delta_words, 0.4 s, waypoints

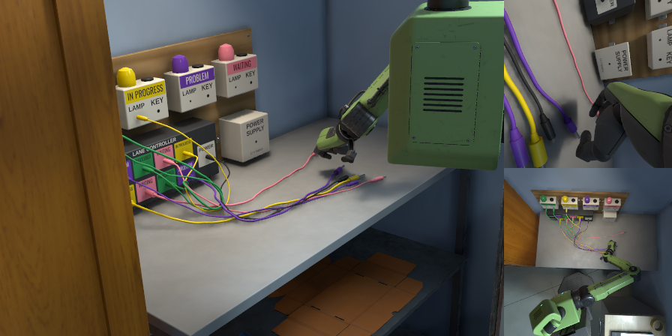R 202 595 1581, 32 77 55, -85 -2 53, 16, tips 17 25 106, 17 69 108, 6 43 74, -10 41 66. Base. Camera 1455, -2 36 93, 100 6 0

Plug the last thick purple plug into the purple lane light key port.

R right 3 down 8 away 2 tipnear 1 ccw 1 close 6t500506499i501494498m500500498r500500499 B500500500
